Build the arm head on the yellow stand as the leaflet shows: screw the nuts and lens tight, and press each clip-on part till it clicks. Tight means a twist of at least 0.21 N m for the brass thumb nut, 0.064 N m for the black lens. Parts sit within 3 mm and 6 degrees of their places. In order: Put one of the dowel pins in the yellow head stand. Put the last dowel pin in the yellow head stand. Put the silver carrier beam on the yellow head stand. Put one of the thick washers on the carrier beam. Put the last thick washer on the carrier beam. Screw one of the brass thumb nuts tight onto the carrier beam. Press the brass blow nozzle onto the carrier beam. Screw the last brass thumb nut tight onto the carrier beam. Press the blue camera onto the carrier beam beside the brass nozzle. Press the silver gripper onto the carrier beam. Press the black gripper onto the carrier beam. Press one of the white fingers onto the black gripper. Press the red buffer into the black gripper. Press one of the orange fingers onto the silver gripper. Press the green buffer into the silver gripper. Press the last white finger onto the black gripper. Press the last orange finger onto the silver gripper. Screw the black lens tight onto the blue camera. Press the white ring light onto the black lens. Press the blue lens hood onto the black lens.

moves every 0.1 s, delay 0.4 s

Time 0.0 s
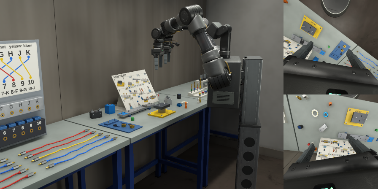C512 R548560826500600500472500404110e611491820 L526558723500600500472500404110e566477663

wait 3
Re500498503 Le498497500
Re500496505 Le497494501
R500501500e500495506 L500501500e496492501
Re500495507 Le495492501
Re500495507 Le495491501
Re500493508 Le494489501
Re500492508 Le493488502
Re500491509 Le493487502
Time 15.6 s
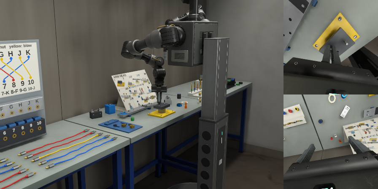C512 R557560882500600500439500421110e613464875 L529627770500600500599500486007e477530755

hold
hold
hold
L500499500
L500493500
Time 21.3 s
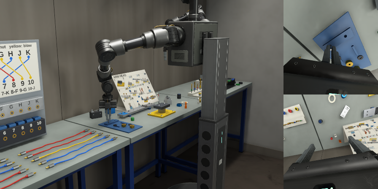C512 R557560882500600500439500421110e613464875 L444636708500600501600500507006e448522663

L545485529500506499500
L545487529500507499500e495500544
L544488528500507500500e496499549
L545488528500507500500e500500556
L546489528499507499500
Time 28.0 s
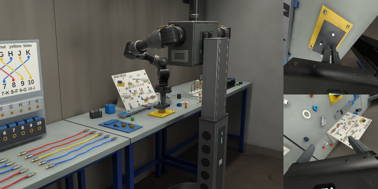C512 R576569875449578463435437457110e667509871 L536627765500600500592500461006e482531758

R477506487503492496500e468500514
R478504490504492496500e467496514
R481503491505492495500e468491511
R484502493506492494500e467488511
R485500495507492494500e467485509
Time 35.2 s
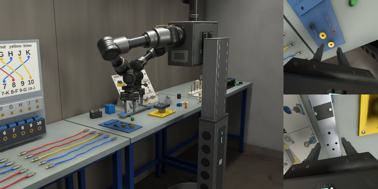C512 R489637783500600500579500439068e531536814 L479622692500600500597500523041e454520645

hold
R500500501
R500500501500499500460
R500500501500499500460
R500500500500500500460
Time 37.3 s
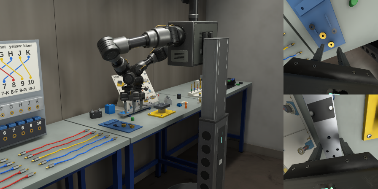C512 R490640782500600500579500439055e533539816 L479623692500600500597500523041e454520645

R548471489e496470510
R550474489e496474505
R550477489e494474499
R547486490e494483494
R541496492e497499492
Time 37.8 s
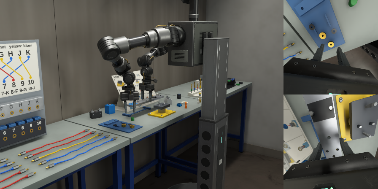C512 R511623777499600500579501439055e534528829 L479622692500600500597500523041e454520645

R527506494500500499500e499508493
R513511497e501512495
R503508499e501508497
Re500501499
R500498499
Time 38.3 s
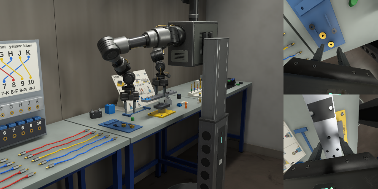C512 R535617772499600500579500439055e532524827 L479622692500600500597500523041e454520645

hold
hold
hold
R500501500
R500503500
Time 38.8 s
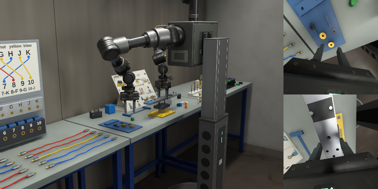C512 R536620772500600500579500439055e532526827 L479623692500600500597500523041e454520645

R501503500
R501502500
R501502500
R500501500
hold
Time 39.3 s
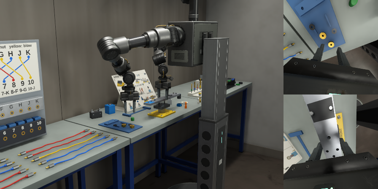C512 R536622772500600500579500439055e533527827 L479623692500600500597500523041e454520645

hold
R501498500
hold
hold
hold
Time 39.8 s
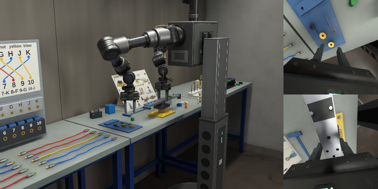C512 R536623772500600500579500439055e533528827 L479623692500600500597500523041e454520645

R500502500
R500507500
R501507500
R501505500
R500504500
R500505500
R501504500
R501503500
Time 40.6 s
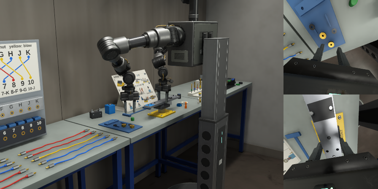C512 R536627772500600500579500439055e534532827 L479623692500600500597500523041e454520645

R500501500
hold
hold
hold
R500501500500500500512
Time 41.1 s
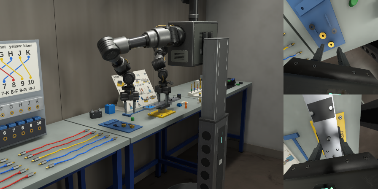C512 R536630772500600500579500439055e534534827 L479623692500600500597500523041e454520645

hold
hold
hold
R501496500 L500503503500498500500
R501488500 L500507508500495500500
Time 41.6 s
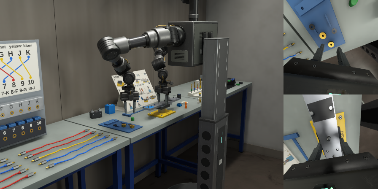C512 R536630772500600500579500439061e534534827 L479623692500600500597500523041e454520645

R502478504 L499515516500491500500
R506470510e497473509 L497525524500486500500
R514471522 L498528524500487500500
R524480537 L499524515500492500500
R532491545 L500514506500496501500
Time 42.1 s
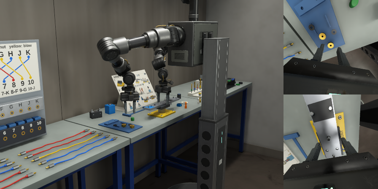C512 R536627772500600500579500439067e534530827 L479625694500600500596500528041e453523650

R536499547 L501505502
R537504546500500500467
R537506545e541503545
R538506544e546502543
R540506543e556505545
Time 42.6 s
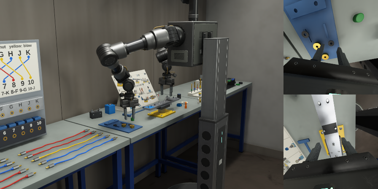C512 R547616788500600500579500439067e543523846 L478636702500600500590500543041e451530659

R541506541
R542506540
R543506539e587508536
R544506538e596507527
R546506537
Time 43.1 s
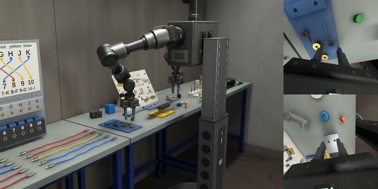C512 R570620813500600499579500439034e570525870 L478636702500600500590500543041e451530659

R546506536
R547506534
R547506533
R547507531
R547509529
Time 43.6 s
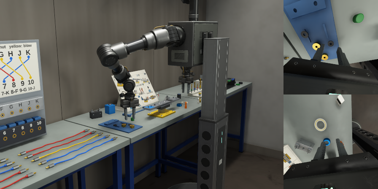C512 R593623833500600499579500438034e621526883 L478636702500600500590501543041e451530659

R538511522
R524513514
R510511506
R502505502
hold
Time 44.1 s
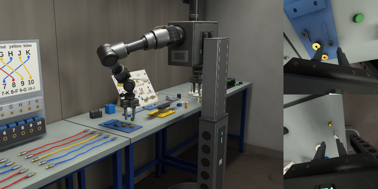C512 R617628849500600499579500438034e659518874 L478636702499600500590501543041e451530659

hold
R501500500
hold
L500503500
L500508500
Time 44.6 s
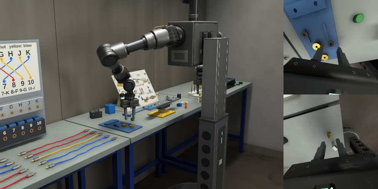C512 R620630850500600500579500439034e661518873 L478636702500600500590501543041e451530659

L500513500
L500518500
L500519500e501509505
L501514500
L500507500
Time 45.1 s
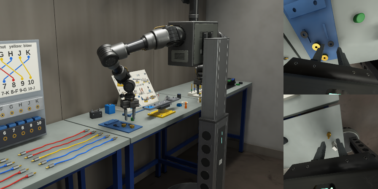C512 R620630850500600500579500439034e661518873 L478639702500600500590501543041e451532659

hold
hold
L500500500500500500460
hold
hold
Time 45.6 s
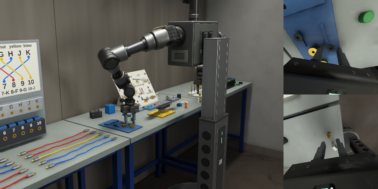C512 R620630850500600500579500439034e661518873 L478645702499600500590501543041e452535661

hold
hold
hold
L501493500
L501483501
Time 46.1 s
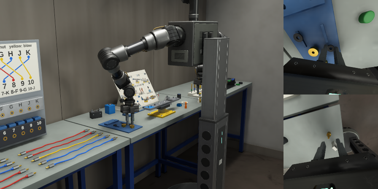C512 R620630850500600500579500439034e661518873 L478645702499600500590501543021e452535661

L505469506
L510459512
L517457522500501499500
L524462531e486486549
L529471537499501500500e487491571
L532478540e493495584
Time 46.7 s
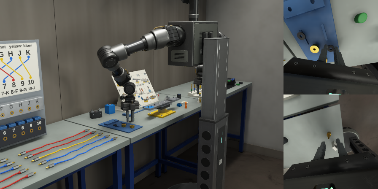C512 R620630850500600500579500439034e661518873 L480636703499600500590500543021e450530662

L534484543
L536489543500501500500
L536493543
L536495543500501500500
L536497544e530492575
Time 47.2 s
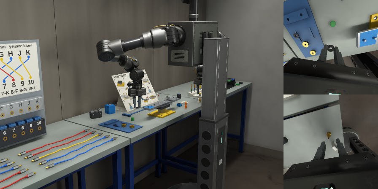C512 R620630850500600500579500439034e662518873 L494620721500600500591500542021e446525697

L536498544500501500500e535485572
L536499544e536490560
L536499544500501500500
L536498544
L536499543500501500500
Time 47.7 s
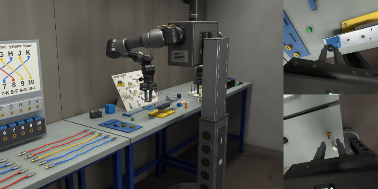C512 R620630850500600500579500439034e661518873 L513617744500600500592500540021e460523738

L534501541
L531504538501501499500
L521508527
L511511513
L503508504
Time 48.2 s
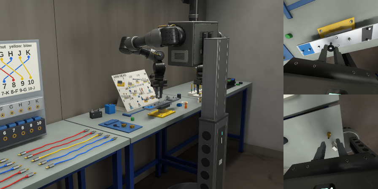C512 R620630850500600500579500439034e661518873 L532616767499600499592501539021e480523760

hold
hold
hold
L500503500
L500506500
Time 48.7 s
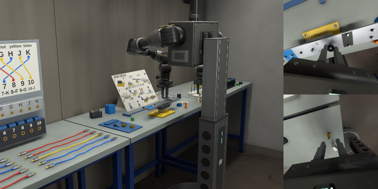C512 R620630850500600500579500439034e661518873 L540620777500600500592500538021e486526763

L499506500
L499504499
L500504499
L500504500
hold
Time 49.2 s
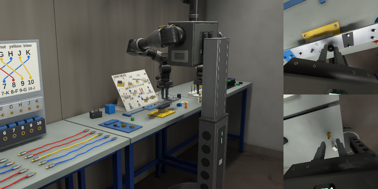C512 R620630850500600500579500439034e661518873 L540622777500600500592500538021e486528763

hold
hold
L500505499
L500509499
L500508500
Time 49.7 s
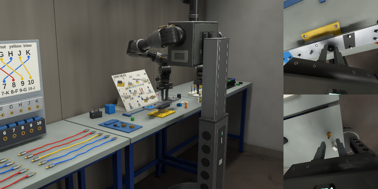C512 R620630850500600500579500439034e661518873 L540623777500600500592500538021e486529763

L500504500500500501515
hold
hold
hold
hold
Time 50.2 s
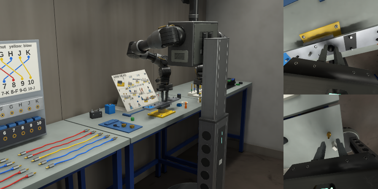C512 R620630850500600500579500439034e661518873 L540626777500600500592500538021e487531763

hold
L500498500
L499492499e498490502
L497484497
L487478488
L476477477
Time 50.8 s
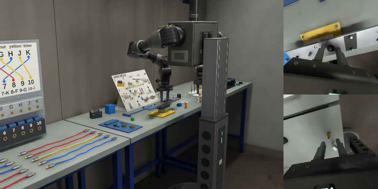C512 R620630850500600500579500439034e661518873 L540626776499600500592500538036e487531763

L466484467
L460493461
L458500459
L458503459500500500505
L459504459
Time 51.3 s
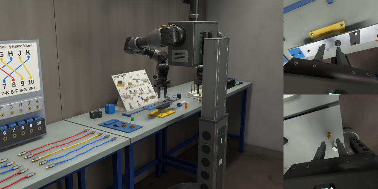C512 R620631850499600499579500439034e661518873 L531617768499600500592500538036e477522757

L459505460e465498444
L459505459499500500500e468497439
L459504459e472497433
L459505460e475495428
L459505460
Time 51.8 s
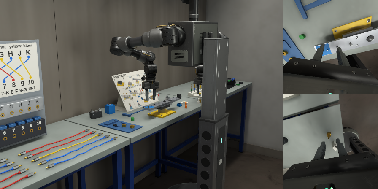C512 R620630850500600500579500439034e661518873 L508618747499600501592500538041e456522731

L459505460500500500500e488498419
L460505460e497503417
L459505459e503499421
L458505459e508493431
L459507461e511492441
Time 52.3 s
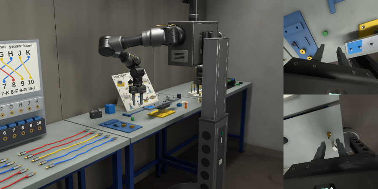C512 R620630850500600500579500439034e661518873 L486620726500600500593500538041e445520693

L459511461e514496448
L463518465e513501462
L469523469e510503474
L480523480e506507487
L491519491e502508498
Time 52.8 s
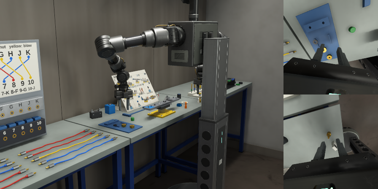C512 R620630850500600500579500439034e661518873 L464624705500600500592500538041e449518658

L497511498e500506503
Le500502501
hold
hold
L500505499
